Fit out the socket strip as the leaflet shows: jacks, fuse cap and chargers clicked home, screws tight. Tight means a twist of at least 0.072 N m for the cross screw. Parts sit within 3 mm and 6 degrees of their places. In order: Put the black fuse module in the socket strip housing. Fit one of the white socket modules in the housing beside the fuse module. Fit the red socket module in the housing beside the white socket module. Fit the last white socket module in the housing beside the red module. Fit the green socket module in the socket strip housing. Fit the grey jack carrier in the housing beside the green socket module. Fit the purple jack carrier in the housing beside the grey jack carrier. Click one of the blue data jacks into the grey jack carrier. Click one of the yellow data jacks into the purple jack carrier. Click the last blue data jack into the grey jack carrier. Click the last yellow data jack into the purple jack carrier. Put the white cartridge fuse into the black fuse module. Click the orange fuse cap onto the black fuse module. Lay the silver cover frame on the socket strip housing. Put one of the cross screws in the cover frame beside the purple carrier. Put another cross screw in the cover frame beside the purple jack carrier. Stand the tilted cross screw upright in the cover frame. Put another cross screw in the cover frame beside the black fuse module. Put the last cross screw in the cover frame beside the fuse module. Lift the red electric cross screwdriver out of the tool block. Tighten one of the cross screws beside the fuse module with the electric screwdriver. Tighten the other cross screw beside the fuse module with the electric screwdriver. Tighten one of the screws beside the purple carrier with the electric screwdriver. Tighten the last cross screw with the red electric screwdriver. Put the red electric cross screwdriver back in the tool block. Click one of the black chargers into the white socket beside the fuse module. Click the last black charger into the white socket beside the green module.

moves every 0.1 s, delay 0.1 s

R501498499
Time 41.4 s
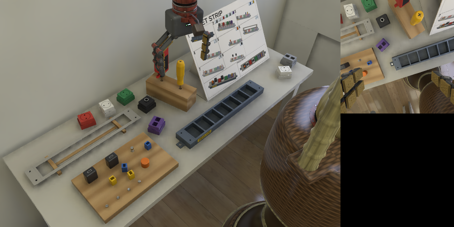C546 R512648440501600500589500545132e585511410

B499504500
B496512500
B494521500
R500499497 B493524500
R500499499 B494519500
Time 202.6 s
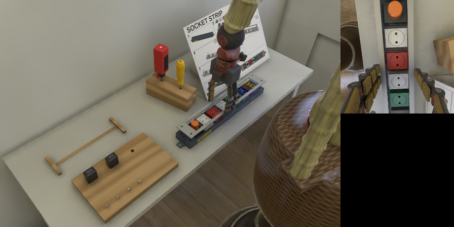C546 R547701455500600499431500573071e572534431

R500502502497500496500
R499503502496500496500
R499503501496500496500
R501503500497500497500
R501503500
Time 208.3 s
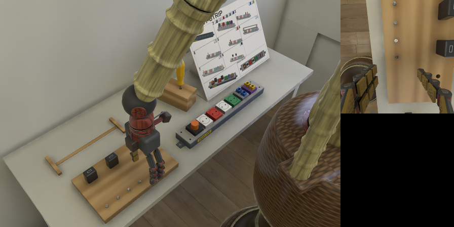C546 R482702385501600501431500572084e538544386

R495503493
R500500498
hold
hold
R500501500500500501460
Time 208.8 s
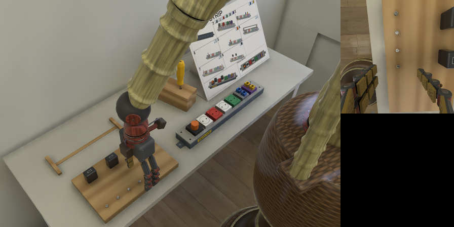C546 R481703383500600501431500572084e536545385

R500503500500500501460
R501505500499500500460
R501505501
R501508501500500501460
R501510500500500501460
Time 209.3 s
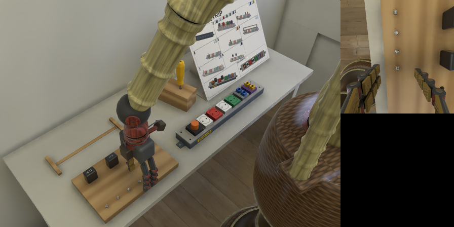C546 R480706384500600500431500572069e535547386

R501510500500500500460
R501508500500500500462
hold
R501502500
hold
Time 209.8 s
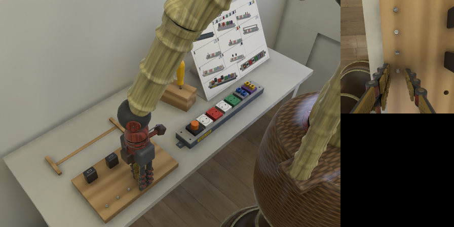C546 R480710384500600500431500573026e533550385

hold
hold
hold
R500501501500500501491
R500501501500500501491
R500501501500500501491
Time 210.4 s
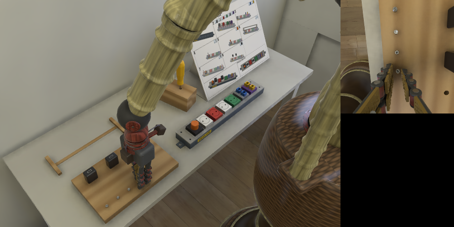C546 R480710384500600499431501573018e533551386

hold
R501501500
R501501500501500501492
R501500500500500501491
R502500500500499501500
